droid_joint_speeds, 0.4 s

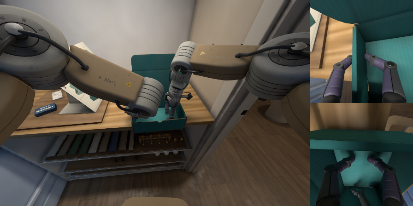R joints 115 -5 -118 58 -66 35 -30, 492 -58 19, 2 15 -99, -99 -12 -4, 30, tips 0 -24 146, 0 23 146. L joints 122 -13 -122 94 -78 -7 -75, 495 116 27, 59 29 -75, 13 -95 -27, 4, tips 0 15 142, 0 -6 144. Torso joints 356. Base. Head 1 40. Camera 123 2 414, 76 1 -65, 2 -100 0

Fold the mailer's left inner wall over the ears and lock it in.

[0.00, 0.00, 0.00, 0.00, 0.00, 0.00, 0.00, 0.57, 0.000, 0.000, 0.000, 0.000, 0.000, 0.000, 0.08, 0.25, 0.01, 0.30, 0.22, -0.17, 0.21, 1.00, 0.000, -0.010, -0.002, 0.000, 0.008, -0.003, -0.001, 0.000, 0.000, 0.000, 0.00, 0.00]
